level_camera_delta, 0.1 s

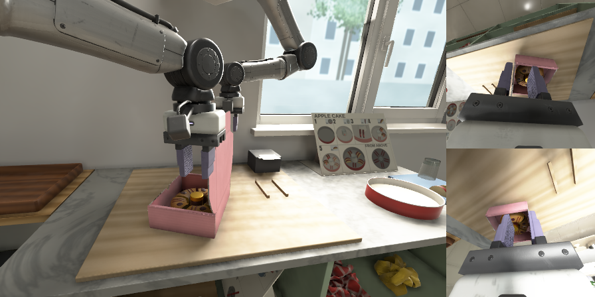R 26 139 708, 3 100 0, 98 -3 -18, 30. L -43 145 347, 3 100 -1, -97 3 25, 30. Base. Camera 378, 1 29 96, 100 -3 0

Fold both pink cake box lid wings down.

R514501497500502500500 L513496499499494499500 B500500500
